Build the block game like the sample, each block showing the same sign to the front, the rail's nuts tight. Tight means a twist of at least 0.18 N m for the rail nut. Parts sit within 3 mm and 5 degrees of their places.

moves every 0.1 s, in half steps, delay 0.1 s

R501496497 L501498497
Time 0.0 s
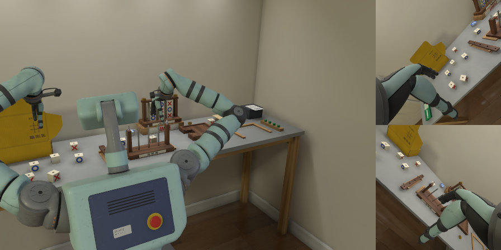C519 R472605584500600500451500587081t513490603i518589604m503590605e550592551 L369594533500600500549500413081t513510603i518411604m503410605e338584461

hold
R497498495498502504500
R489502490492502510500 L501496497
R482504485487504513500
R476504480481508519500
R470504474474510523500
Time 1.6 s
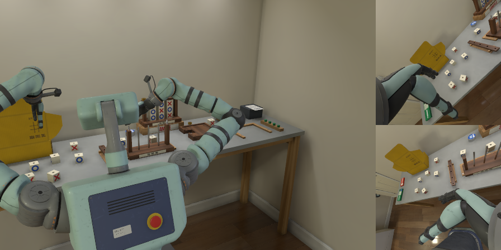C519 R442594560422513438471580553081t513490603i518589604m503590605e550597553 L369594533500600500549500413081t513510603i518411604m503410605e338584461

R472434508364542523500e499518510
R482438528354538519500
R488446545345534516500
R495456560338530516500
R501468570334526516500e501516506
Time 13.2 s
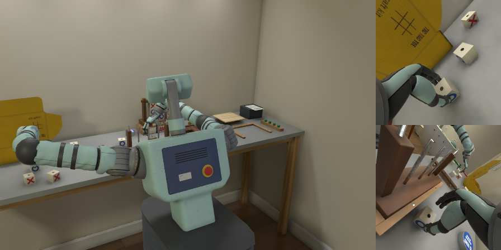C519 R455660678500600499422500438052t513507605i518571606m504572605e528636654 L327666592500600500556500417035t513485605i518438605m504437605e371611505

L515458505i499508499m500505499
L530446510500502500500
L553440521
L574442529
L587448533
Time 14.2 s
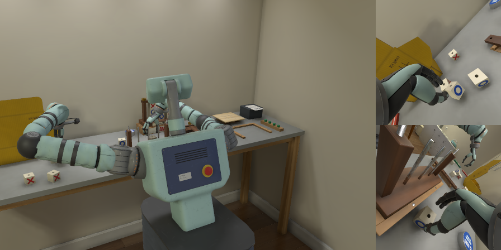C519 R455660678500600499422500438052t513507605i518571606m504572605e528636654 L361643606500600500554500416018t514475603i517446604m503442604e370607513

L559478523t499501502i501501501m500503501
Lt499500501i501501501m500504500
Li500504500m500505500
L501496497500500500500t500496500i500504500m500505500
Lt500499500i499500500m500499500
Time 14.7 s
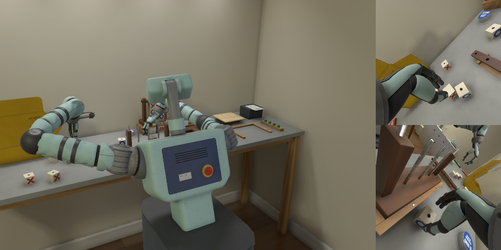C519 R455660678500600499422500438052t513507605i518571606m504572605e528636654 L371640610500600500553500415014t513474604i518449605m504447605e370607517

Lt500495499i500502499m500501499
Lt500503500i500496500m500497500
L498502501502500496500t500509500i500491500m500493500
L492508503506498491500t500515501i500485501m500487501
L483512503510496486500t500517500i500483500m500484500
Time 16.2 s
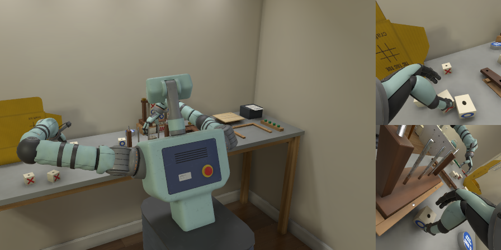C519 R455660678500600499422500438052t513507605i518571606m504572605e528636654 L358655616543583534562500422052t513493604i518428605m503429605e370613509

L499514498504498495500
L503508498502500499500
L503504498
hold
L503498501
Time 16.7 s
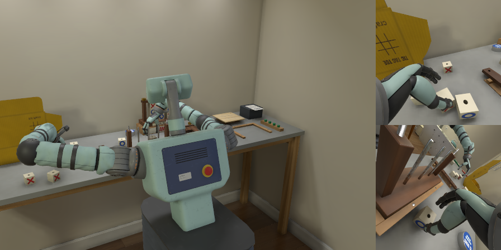C519 R455660678500600499422500438052t513507605i518571606m504572605e528636654 L358658616545582536563500422052t513493604i518428605m503429605e369614509

hold
hold
L503496498
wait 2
L503510498500498500500
L503526498
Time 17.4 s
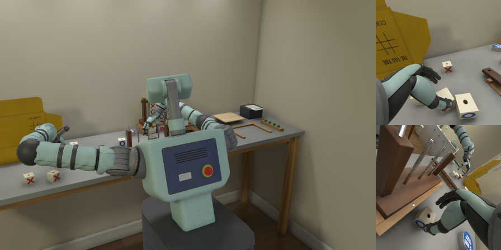C519 R455660678500600499422500438052t513507605i518571606m504572605e528636654 L358659616545582537563500422052t513493604i518428605m503429605e369614509

L503534498500498500500
L502538496
L503530498500498500500
L503520498t500496500i500503500m500503500
L502510499t500491500i500508500m500508500
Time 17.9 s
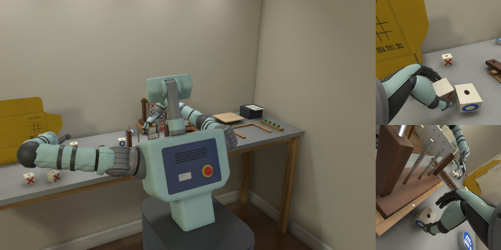C519 R455660678500600499422500438052t513507605i518571606m504572605e528636654 L358669616545581537564500423050t513492604i518429605m503429605e369617510

L502504499t500487500i500512500m500512500
Lt500489500i500512500m500512500
Li500512500m500509500
Lt500497499i500502499m500500499
Lt500492498i500502498m500500498
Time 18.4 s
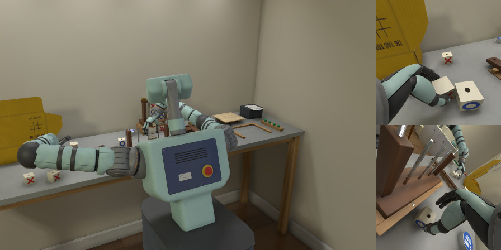C519 R455660678500600499422500438052t513507605i518571606m504572605e528636654 L358669616544582537564500423034t513486605i518439606m503439606e369617510

Lt501487497i500504498m500501498
hold
L502486496499500503500i499508499m500505499
L502474492497500507500
L503470489490502514500
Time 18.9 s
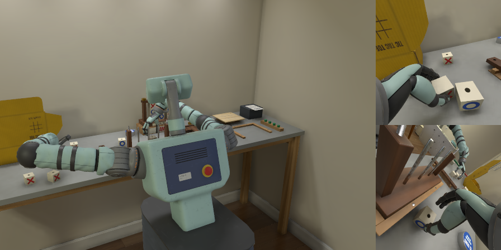C519 R455660678500600499422500438052t513507605i518571606m504572605e528636654 L358668615543583536564500424034t513484604i517438605m503438605e369616509

L502472487482504520500
L499478484480504524500
L499484479479504527500
L497488476478504530500
L498492478478506530500
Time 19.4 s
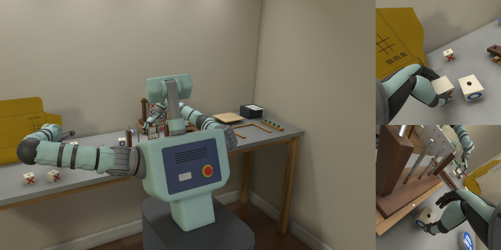C519 R455660678500600499422500438052t513507605i518571606m504572605e528636654 L356663609522596518562500421034t513484604i517438605m503438605e370612509

L498494478477506528500
L500494477477504528500
L500496477478504530500
L500496477478504530500
L501496478478504530500
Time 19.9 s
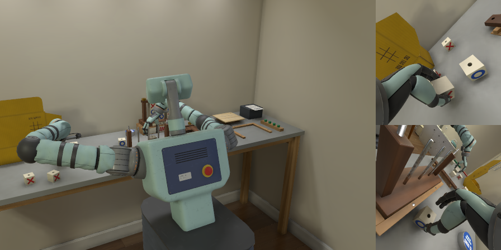C519 R455660678500600499422500438052t513507605i518571606m504572605e528636654 L354663602495600496558500418034t513484604i517438605m503438605e370612510

L500496481480504529500
L500498481480504529500
L501498483479506531500
L503498486479506531500e496504524
L503498489481504530500t499489498m500504499
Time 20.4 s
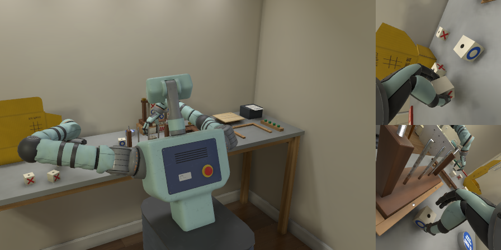C519 R455660678500600499422500438052t513507605i518571606m504572605e528636654 L353663597466592478554500416034t513484604i517438605m503438605e369612513

L505498492481504530500
L507500496481504530500
L506504499481504530500
L506512501481504530500
L506518501481504530500
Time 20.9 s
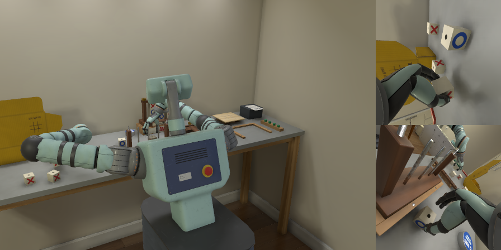C519 R455660678500600499422500438052t513507605i518571606m504572605e528636654 L353665596441573465550500414033t512484604i517438605m503438605e368616521

L504522500484504527500
L504520500489502521500
L504514500494502513500
L503508498
L503504498498500501500t501492499i500505499m500503499
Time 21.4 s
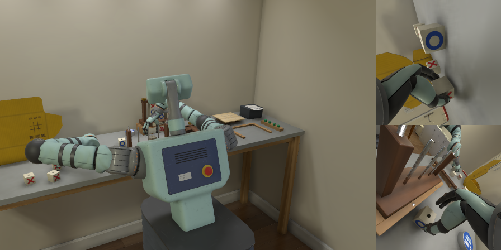C519 R455660678500600499422500438052t513507605i518571606m504572605e528636654 L353670596429558461548500412033t512484604i517438605m503438605e367621527

Lt500497500i500502500m500501500
Lt500501500i500499500m500499500
Lt500501500
Lt500501500i500498500m500498500
Lt500502500i500497500m500497500
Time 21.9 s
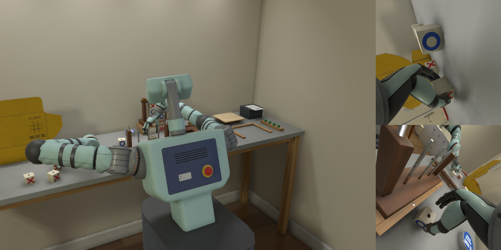C519 R455660678500600499422500438052t513507605i518571606m504572605e528636654 L353670596429558460549500413037t512486604i517436605m503436605e367622527

Lt500505500i500494500m500494500
Lt500506500i500493500m500493500
Lt501505500
hold
hold
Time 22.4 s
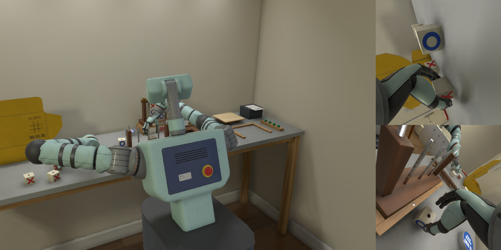C519 R455660678500600499422500438052t513507605i518571606m504572605e528636654 L353670596429558460549500413051t513493604i517429605m503428605e367622527

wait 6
L502494499502500496500
L501490497506500491500
L501488497511500484500
L501486497512500478500
L498482497514500473500
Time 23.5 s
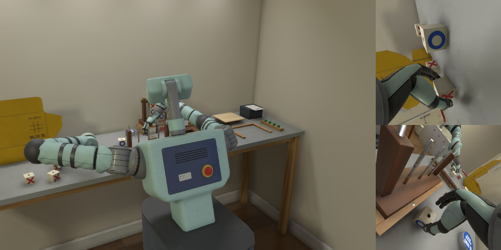C519 R455660678500600499422500438052t513507605i518571606m504572605e528636654 L353669596435567464549500413051t513493604i517429605m503428605e367619523

L498480497516500469500
L498480497517500471500
L498480497517500471500
L498480497517500471500
L498482497517500471500
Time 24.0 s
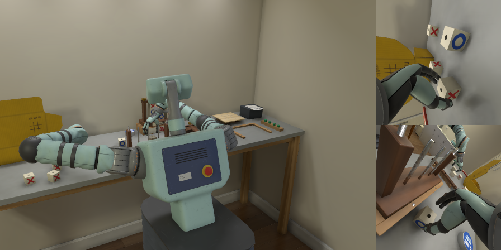C519 R455660678500600499422500438052t513507605i518571606m504572605e528636654 L353665596457587476549500413051t513493604i517429605m503428605e369612512

L498482497516500469500
L498482497516500469500
L498482497517500471500
L498482497515500472500
L498484497515498474500
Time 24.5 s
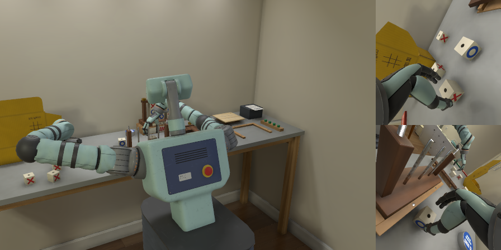C519 R455660678500600499422500438052t513507605i518571606m504572605e528636654 L352662596484598491548500412051t513493604i517429605m503428605e372608504

L498486497513498480500
L501490497509500488500
L501492497505500492500
L502494499503500493500
hold
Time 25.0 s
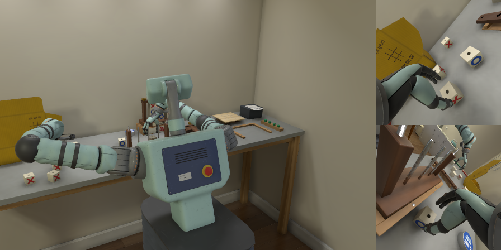C519 R455660678500600499422500438052t513507605i518571606m504572605e528636654 L352659596499600500549500413051t513493604i517429605m503428605e373607501

hold
hold
hold
L501512497500502500500
L500524496
L500526496500502500500
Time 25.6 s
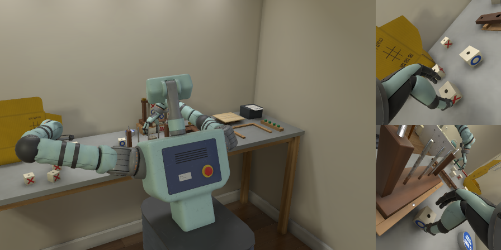C519 R455660678500600499422500438052t513507605i518571606m504572605e528636654 L352663595500600500548500412051t513493604i517429605m503428605e373607501

L501520497t500496500i500502500m500503500
L502512499t500490500i500508500m500508500
L504504500t500487500i500512500m500512500
Lt500488500i500512500m500512500
L502498499t500496500i500510500m500509500
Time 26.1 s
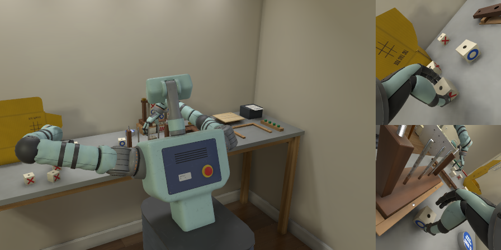C519 R455660678500600499422500438052t513507605i518571606m504572605e528636654 L352666595500600500548500412034t513484605i517437606m503438606e373608502

Lt500497499i500502499m501500499
L502496499t501491498i500503499
L502486499t501486497i500504498m500500498
L503474498t501488498m500502499
L509456499i500508498m500505499
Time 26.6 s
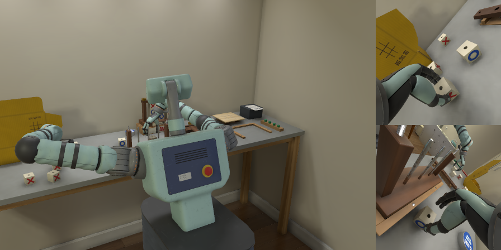C519 R455660678500600499422500438052t513507605i518571606m504572605e528636654 L351664595500600500548500412034t513483604i518437605m503437605e373608501

L515440502
L534430505
L553426510
L572434514
L588446516500498500500
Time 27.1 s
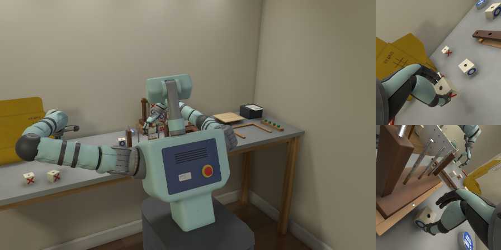C519 R455660678500600499422500438052t513507605i518571606m504572605e528636654 L363647597500600500548500412034t513484604i518438605m503437605e374605502

L596458518
L599466519e487500548
L601472520e487498560
L603478521e488502576
L603482526e490502586
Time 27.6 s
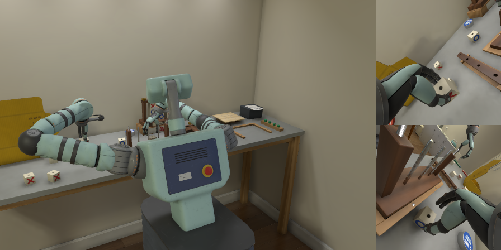C519 R455660678500600499422500438052t513507605i518571606m504572605e527636654 L390639603499600500549500413034t513484604i518438605m503438605e370605515

L601480530e498494595
L598478533e509486605
L599478538500498500500e518478609
L596478542
L592480546
